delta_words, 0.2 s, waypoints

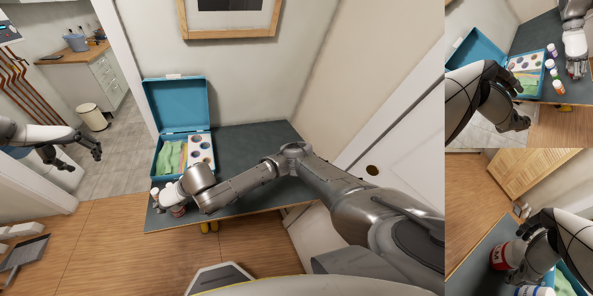R -178 566 238, -7 97 23, -96 0 -26, 75, tips 11 6 134, 25 96 135, 7 96 135, -11 43 71. L -416 349 278, 0 100 0, -70 0 -71, 48, tips 13 -19 134, 25 -83 135, 7 -83 135, -11 -83 131. Base. Head -12 46. Camera 633, 0 72 70, 100 0 0

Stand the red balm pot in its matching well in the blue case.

R right 0 close 8t501504500i500495500m500495500r499500500 L right 0t500500500m500500500r500500500 B500500500
